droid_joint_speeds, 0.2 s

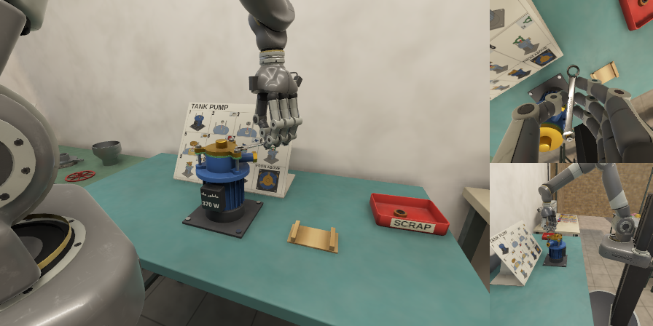R joints -20 22 -11 101 -19 70 91, 577 80 210, -3 -7 -100, -19 -98 7, 7, tips 0 -17 176, 30 14 178, 0 14 177, -30 13 178. Torso joints 732. Camera 104 -285 371, 66 66 -36, 70 -71 -2

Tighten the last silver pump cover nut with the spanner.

[0.00, -0.05, -0.14, 0.08, 0.07, -0.01, 0.43, 1.00, 0.000, 0.000, 0.000, 0.000, 0.000, 0.000, 0.000, 0.000, 0.000, 0.000, 0.000, 0.000, 0.000]
